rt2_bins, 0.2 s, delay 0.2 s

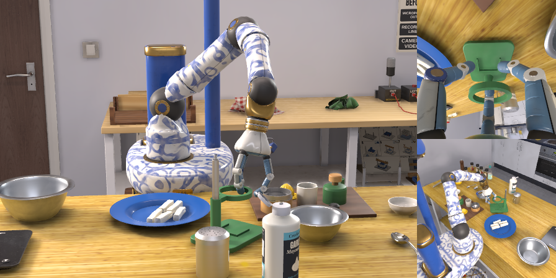R 528 187 106, 23 -20 -95, 94 31 16, 41, tips 0 -30 146, 25 15 146, -20 18 145. Base. Camera 2168 -21 641, -97 7 -24, 7 100 -1

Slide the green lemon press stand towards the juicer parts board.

0 128 128 128 128 128 128 208 128 128 128 128 128 128 126 128 130 128 128 128
